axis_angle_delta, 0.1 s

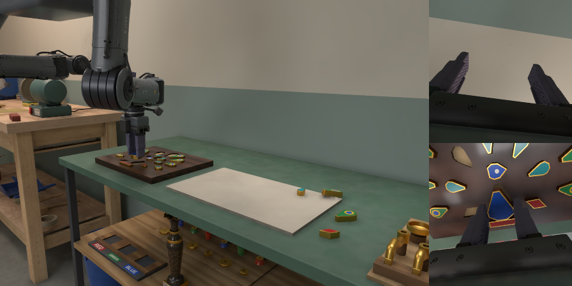R 222 -43 57, 0 0 -100, -9 -100 0, 39. L 413 246 305, 98 -3 -17, 4 100 4, 94. Base. Camera -459 -899 323, 77 60 -21, 61 -79 1

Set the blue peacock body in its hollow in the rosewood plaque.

right position: 0.1 -0.1 -0.4; rotation: -0.61 0.79 0.02 0.5; gripper: 3.0
base: 0.0 0.0 0.0
